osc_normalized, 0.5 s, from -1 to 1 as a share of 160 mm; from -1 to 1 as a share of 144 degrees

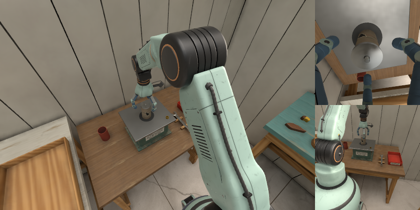R 541 -34 262, 0 0 -100, -76 65 0, 101, tips 0 -63 147, 48 28 147, -49 28 147. Base. Camera 43 171 820, 60 -34 -73, -49 -87 0

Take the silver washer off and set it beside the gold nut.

[0.000, 0.000, 0.000, 0.000, 0.000, 0.000, 0.10, 0.000, 0.082, 0.000, -0.093, -0.052, 0.000, 0.093, -0.053, 0.000, 0.000, 0.000, 0.000]
